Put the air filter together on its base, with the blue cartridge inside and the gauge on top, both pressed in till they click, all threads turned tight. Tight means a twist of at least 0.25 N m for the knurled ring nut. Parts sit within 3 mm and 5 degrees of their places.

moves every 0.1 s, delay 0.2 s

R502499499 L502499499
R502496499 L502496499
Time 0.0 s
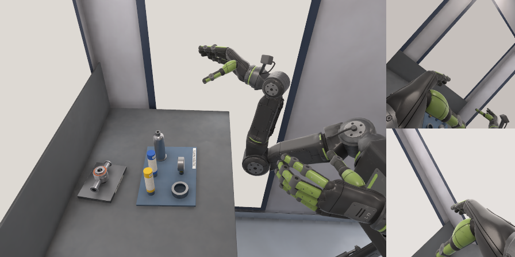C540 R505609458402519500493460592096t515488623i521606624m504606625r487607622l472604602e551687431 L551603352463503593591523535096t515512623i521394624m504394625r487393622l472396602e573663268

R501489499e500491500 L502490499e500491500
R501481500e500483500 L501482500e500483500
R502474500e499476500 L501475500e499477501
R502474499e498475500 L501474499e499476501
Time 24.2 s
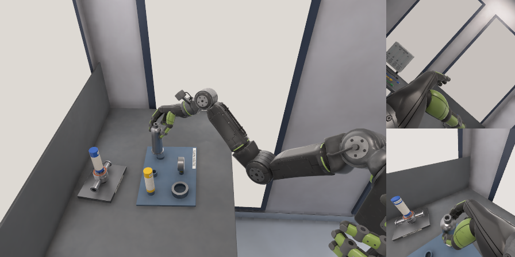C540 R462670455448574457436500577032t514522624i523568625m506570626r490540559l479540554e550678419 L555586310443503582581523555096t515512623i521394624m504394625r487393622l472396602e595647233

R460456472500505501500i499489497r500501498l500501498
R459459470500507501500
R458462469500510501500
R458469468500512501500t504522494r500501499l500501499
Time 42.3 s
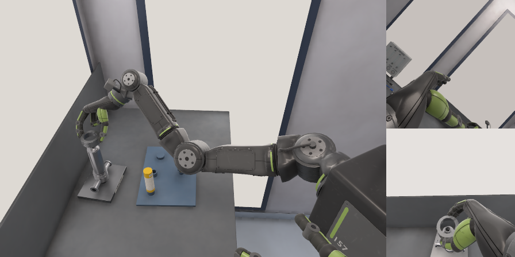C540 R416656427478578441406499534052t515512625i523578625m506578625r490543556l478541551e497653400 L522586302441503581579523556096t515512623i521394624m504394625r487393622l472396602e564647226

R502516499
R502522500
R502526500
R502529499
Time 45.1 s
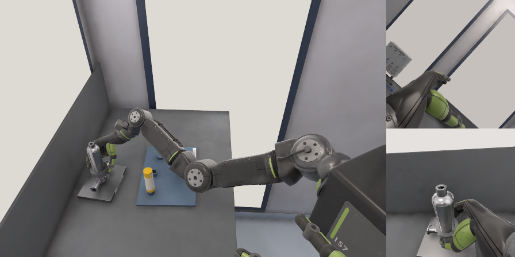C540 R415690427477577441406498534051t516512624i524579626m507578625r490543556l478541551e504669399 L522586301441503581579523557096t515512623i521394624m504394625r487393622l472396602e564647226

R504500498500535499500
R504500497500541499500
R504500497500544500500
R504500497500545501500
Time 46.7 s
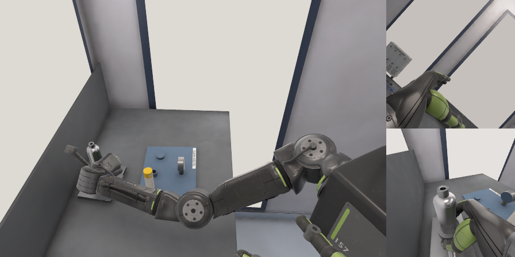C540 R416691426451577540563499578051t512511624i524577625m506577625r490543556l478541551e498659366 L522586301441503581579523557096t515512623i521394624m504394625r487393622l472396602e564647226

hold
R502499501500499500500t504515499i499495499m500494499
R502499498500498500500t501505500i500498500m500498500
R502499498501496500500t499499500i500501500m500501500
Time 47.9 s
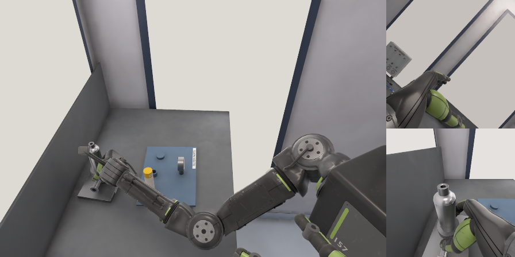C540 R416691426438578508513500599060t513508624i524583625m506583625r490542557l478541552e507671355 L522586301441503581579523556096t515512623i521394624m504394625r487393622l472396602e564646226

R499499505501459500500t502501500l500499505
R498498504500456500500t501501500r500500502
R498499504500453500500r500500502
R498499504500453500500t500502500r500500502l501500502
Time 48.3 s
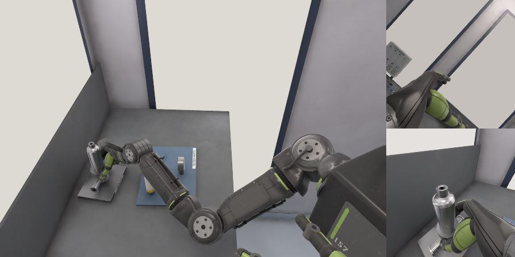C540 R416691427443578473455499590059t515509624i524583625m506583625r490541561l478539556e506675369 L522586301441503581579523556096t515512623i521394624m504394625r487393622l472396602e564647226

R498499503499456500500r500500502
R498498502499462499500r500500502
R499498501499470499500t500503501
R501499499499479500500r500499501
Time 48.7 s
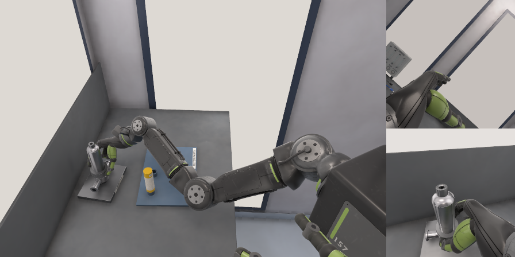C540 R415691427472578444410499543060t515508624i524583625m506583625r490541563l479539559e503669396 L522586302441503581579523556096t515512623i521394624m504394625r487393622l472396602e564647226

R502499499500488500500t499504500r500499501
R503499499500495499500
hold
hold
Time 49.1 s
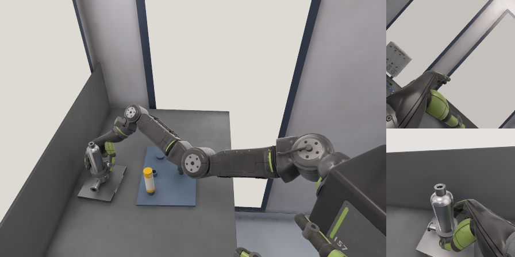C540 R415691428488577438402499518058t515510625i524583625m506583625r490540565l479539559e502661406 L522586302441503581579523556096t515512623i521394624m504394625r487393622l472396602e564647226

hold
hold
R502498499500501500500t500501500i500495500m500495500r500500501l500500501
R502498499500502500500t501500500
R501498499500504500500i500495500m500495500
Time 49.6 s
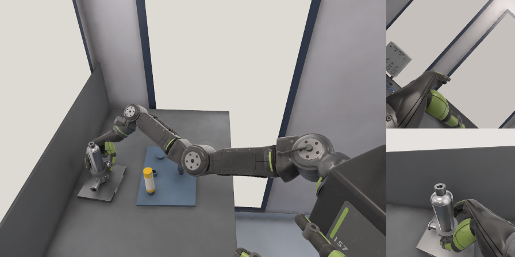C540 R416690428488577438402499518056t515511624i524582625m506582625r490540565l479539559e502661406 L522586302441503581579523556096t515512623i521394624m504394625r487393622l472396602e564647226

R502498498500507500500t501501500i500499500m500499500
R503498498500515501500t501509499i500498499m500497499r500500499l500500499
R504499497500523501500t501516498i499495499m500495498r500500497l500500497
R505499496501534500500t502520498i499493499m500493498l501500497e507528447
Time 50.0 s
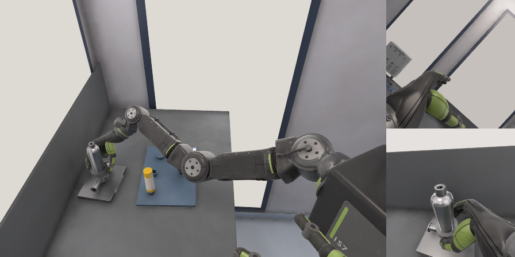C540 R415691427480577440405499530054t514511624i524580625m506579625r490540566l479539560e503667399 L522586302441503581579523556096t515512623i521394624m504394625r487393622l472396602e564647226

R505498496500543500500i499493500r500500497e509523436
R504498495500548501500t502519498i500491500m500492499r500500497l501501497
R503498494500549501500i500491499
R503498494501546500500r500500497l500500498
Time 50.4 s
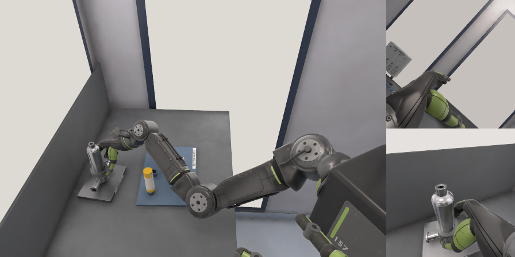C540 R416691427450577461438500579051t514512624i524579625m506578625r490540562l479539556e506677374 L522586301441503581579523557096t515512623i521394624m504394625r487393622l472396602e564647226

R501498494501541500500r500500497l500500498
R500498495501538500500
R500498494501538501500
R499498494501538501500t503519497i499492499r499501498l500501498
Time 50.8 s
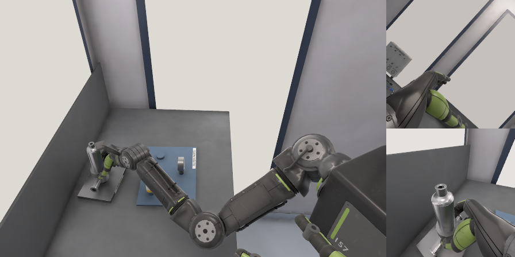C540 R417691426437578498497500600051t514512624i524579625m507578625r491540558l479540553e507671355 L522586301441503581579523557096t515512623i521394624m504394625r487393622l472396602e564647226

R498499495501538500500
R498498496501535500500
R498498498501528501500t503518498i499491499m499491498r500502499l500501499
R499498499501520501500
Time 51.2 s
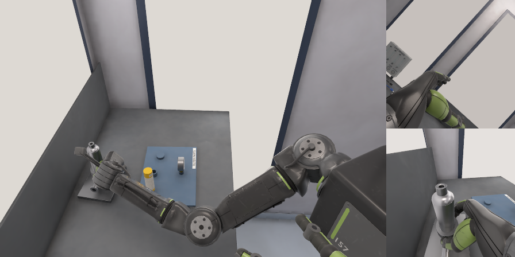C540 R417691425446578532550499587051t514513624i524580625m507579625r490541557l478541551e501663359 L522586301441503581579523557096t515512623i521394624m504394625r487393622l472396602e564647226

R501498500500511500500
R501498501500505500500
hold
hold
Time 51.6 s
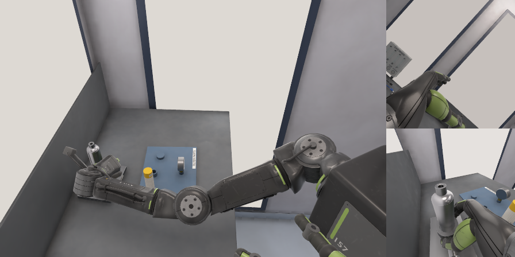C540 R417691425453577542566499575051t514513624i524580625m506579625r490542556l478541551e497657366 L522586301441503581579523557096t515512623i521394624m504394625r487393622l472396602e564647226

R501498501500499500500t502515498i499492499m500493498
R502498500500497500500t501506500i500497500m500497500
R502498500500495500500t500499500i500501500m500501500
R501498500500493500500t500497500i500503500m500503500
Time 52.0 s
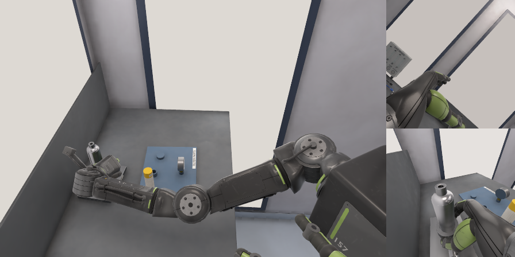C540 R417691425452577542565499576052t515512624i523580625m506579625r490542556l478541551e497658365 L522586302441503581579523556096t515512623i521394624m504394625r487393622l472396602e564646226

R501498501500487500500i500503500m500503500
R502498502500479500500t500498500m500502500
R503498503500470500500
R503499504500464500500e518524486
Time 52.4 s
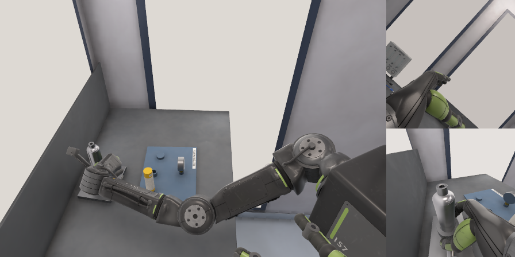C540 R416691425445578531549500587058t515510624i524583625m506582625r490542556l478541551e502664359 L522586302441503581579523556096t515512623i521394624m504394625r487393622l472396602e564646226

R502498505500463500500e513521498
R501497506501463500500e507516508
R500498506501462500500m500501500r500499502l500499501e502514518
R500499505500460500500t500501500r500500503l500500503e499513531
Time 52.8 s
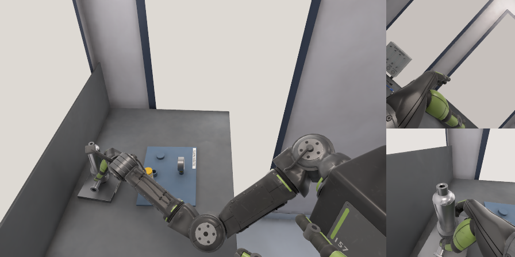C540 R416691426437578498496500600059t514509624i524583625m506583625r490542556l478541551e507673356 L522586301441503581579523556096t515512623i521394624m504394625r487393622l472396602e564647226

R499499504500457500500m501501500r500499503l500499503
R498498504500453500500r500499507l501498506
R497499504500452499500
R497498504499454499500
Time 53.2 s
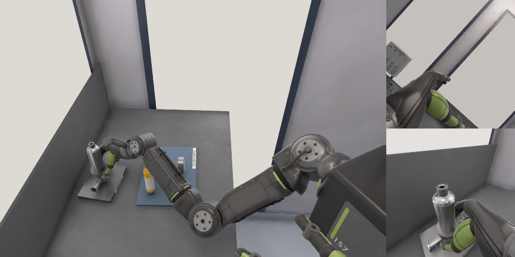C540 R416691427450578461438499578059t515509624i524583625m506583625r490541560l478540555e506677374 L522586301441503581579523556096t515512623i521394624m504394625r487393622l472396602e564647226

R498498503499459500500
R499498501499467500500t500502500
R501499500499477500500
R502498499499487500500t500503500
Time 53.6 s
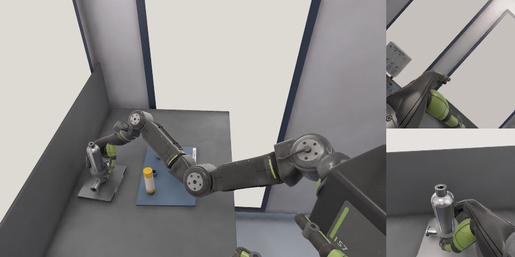C540 R415691428480578440404499529060t515508624i524583625m506583625r490541564l479539558e503667400 L522586302441503581579523556096t515512623i521394624m504394625r487393622l472396602e564647226

R502498499500494500500
Rt500501500
R502499499
hold
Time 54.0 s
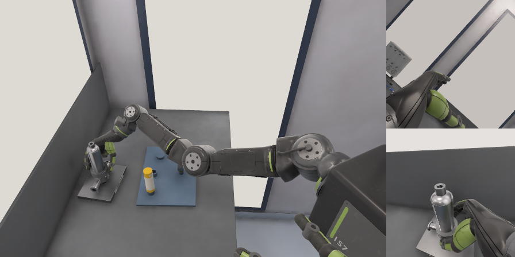C540 R415690428488577438401499517058t515510624i524583625m506583625r490541564l479539558e503661407 L522586302441503581579523556096t515512623i521394624m504394625r487393622l472396602e564647226

hold
R502498499500501500500t500505500i500495500m500495500r500500502l500500502
R502498499500502500500
R502499499500504500500t501500500i500495500m500495500
R502499499500507500500t500499500i500501500m500495500
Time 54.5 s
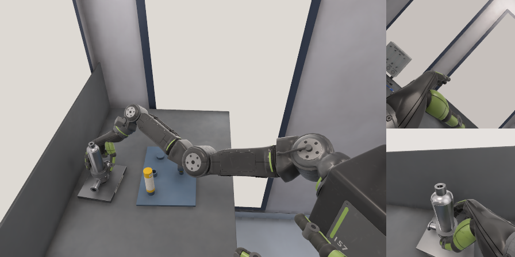C540 R415691428487577438402499519054t515512624i524581625m506580625r490541566l479539560e503662406 L522586302441503581579523556096t515512623i521394624m504394625r487393622l472396602e564647226

R503498498500515500500t501506500i500497500m500498500r500500499l500500499
R504498497500524500500t501515499i499494500m500496499r500500497l501500497e503526460
R505498495500534500500t502521498i499491499m500493498e506528446
R505498494500543500500r500500497l501501497e510525437
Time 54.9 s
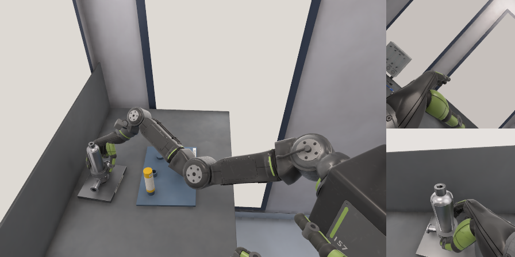C540 R416691428474577442408499540052t514511624i524579626m507578626r490541565l479539559e504670395 L522586302441503581579523556096t515512623i521394624m504394625r487393622l472396602e564647226

R504499494500548501500t503520497i499491499m500492498r500500497l501501497e511515434
R504499493500549501500r500500497
R503498493501545500500r500500497l500500498
R501498494501541500500r500500497l500500498
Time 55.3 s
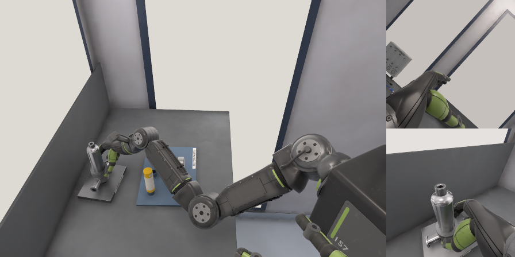C540 R417691427444577471454500589051t514513624i523579626m507578625r490541561l479540555e508677368 L522586301441503581579523557096t515512623i521394624m504394625r487393622l472396602e564647226

R500498494501539500500
R500498493501537501500m499491498r500501497l500501498e495485486
R499498494500537501500e491487502
R498499494500538500500
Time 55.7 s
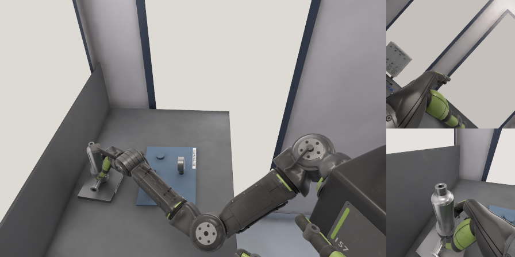C540 R417691426438578507511500599051t514513624i523580626m506579625r490541558l479540553e507671354 L522586301441503581579523557096t515512623i521394624m504394625r487393622l472396602e564647226

R498498495501535500500t503518498r499501499l500501499
R499498496501528500500
R500498498501520500500
R500498499500511500500
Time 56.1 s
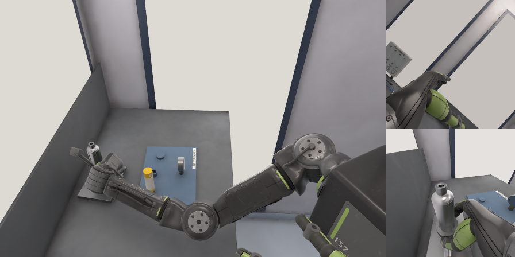C540 R417691425449578537558499581051t514514624i523580626m506579625r490542557l478541551e500662362 L522586301441503581579523557096t515512623i521394624m504394625r487393622l472396602e564647226

R501498500500505501500
hold
hold
hold
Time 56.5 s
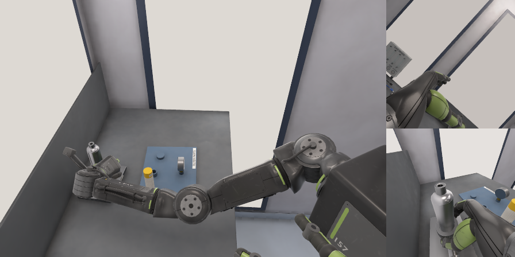C540 R417691425453577543566499575051t514513624i523580626m506578625r490542556l478542551e497658366 L522586301441503581579523557096t515512623i521394624m504394625r487393622l472396602e564647226

hold
R501498500500499500500t501510499i500494499m500495499
R502498500500498500500t500501500i500499500m500499500
R502498500500496500500t500498500i500502500m500502500
R501498500500493500500t500497500i500504500m500504500
R501499500499486500500
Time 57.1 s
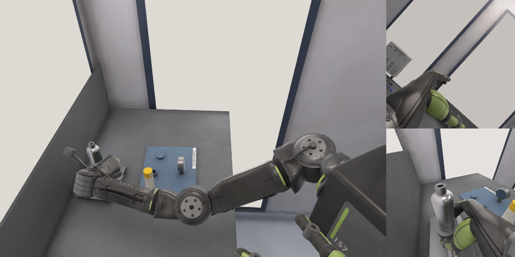C540 R417691425452577541564499577054t514511624i523581626m506579625r490542556l478542551e498659365 L522586302441503581579523556096t515512623i521394624m504394625r487393622l472396602e564647226

R502499502499478500500
R503499503500470500500
R503498504500465500500e518523485
R503498505501463500500e513520496
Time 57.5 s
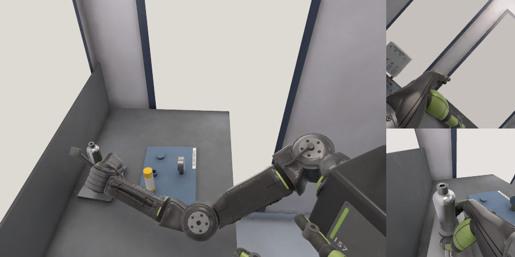C540 R416692425441578523537500593059t514510624i523584625m506583625r490542556l478542551e504668357 L522586302441503581579523556096t515512623i521394624m504394625r487393622l472396602e564646226

R502498506501463500500i500499500e508516506
R500498506501462500500r500500501l500500501e502514519
R499498505500460500500r500500502
R498499505500457500500m501500500r500498506l501498505
